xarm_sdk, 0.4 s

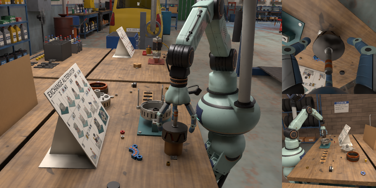R 264 515 115, 0 0 -100, 0 100 0, 107, tips 0 -62 146, 53 31 147, -53 31 147. Base. Camera 358 1418 536, 4 -95 -32, -100 -5 3
arm.set_servo_cartesian([264.4, 514.6, 114.8, 179.9, 0.1, 180.0])
arm.set_gripper_position(638)
arm.move_thumb(0.0, -61.7, 146.3)
arm.move_index(52.9, 30.7, 146.8)
arm.move_middle(-53.1, 30.6, 146.7)
base.move(0.0, 0.0, 0.0)

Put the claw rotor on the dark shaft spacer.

arm.set_servo_cartesian([264.3, 513.5, 98.3, 179.8, 0.2, 180.0])
arm.set_gripper_position(641)
arm.move_thumb(0.0, -61.9, 146.7)
arm.move_index(53.3, 30.8, 146.8)
arm.move_middle(-53.3, 30.8, 146.7)
